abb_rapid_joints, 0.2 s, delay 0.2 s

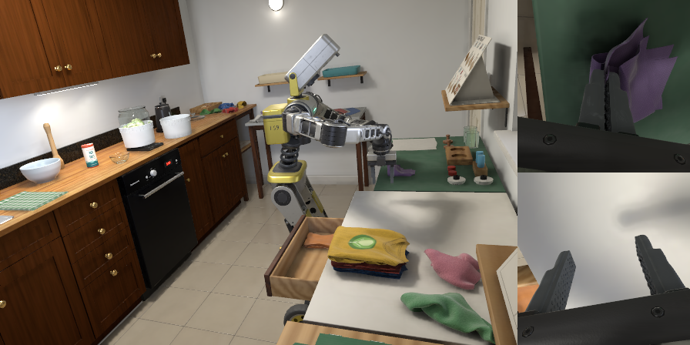R joints 87 55 -100 114 83 -78 -25, 398 -225 897, 1 0 -100, 99 -10 1, 60. L joints 39 45 -60 116 38 -79 136, 439 163 837, 39 -9 -92, 89 -22 40, 2. Torso joints 426. Base. Camera 364 -1817 1501, -28 91 -31, 96 25 -14
T_ROB_R: MoveAbsJ [86.5,55.5,-100.4,113.6,82.5,-78.5,-25.2], vmax, fine, tool0;
T_ROB_R: g_MoveTo 59.9;
T_ROB_L: MoveAbsJ [39.3,45.5,-60.3,115.8,38.4,-78.5,136.4], vmax, fine, tool0;
T_ROB_L: g_MoveTo 2.2;
Set_torso [425.8];
Set_base [0.0,0.0,0.0];

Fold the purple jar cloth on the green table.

T_ROB_R: MoveAbsJ [86.5,55.5,-100.4,113.5,82.5,-78.4,-25.2], vmax, fine, tool0;
T_ROB_L: MoveAbsJ [40.1,46.0,-61.8,116.1,39.1,-77.2,136.3], vmax, fine, tool0;
T_ROB_L: g_MoveTo 0.0;
